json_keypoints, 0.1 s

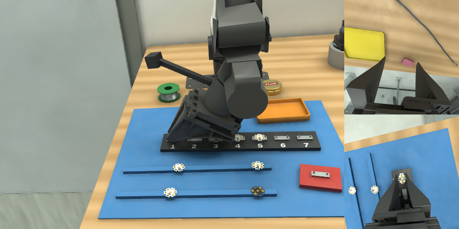R 320 -409 850, -6 -50 -86, -100 3 5, 19. L 398 297 948, 3 -1 -100, 8 100 -1, 75. Camera 885 -318 1240, -84 -13 -52, -9 99 -11
{"right": {"points": [327.0, -348.5, 953.8, 339.6, -409.1, 849.2, 300.2, -408.0, 851.2]}, "left": {"points": [393.9, 298.9, 1068.1, 401.6, 344.5, 947.6, 394.1, 249.8, 948.7]}}

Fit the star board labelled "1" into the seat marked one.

{"right": {"points": [326.7, -348.5, 951.2, 338.2, -409.1, 846.5, 300.6, -408.1, 848.6]}, "left": {"points": [393.9, 298.8, 1068.1, 401.6, 344.4, 947.6, 394.2, 249.7, 948.8]}}
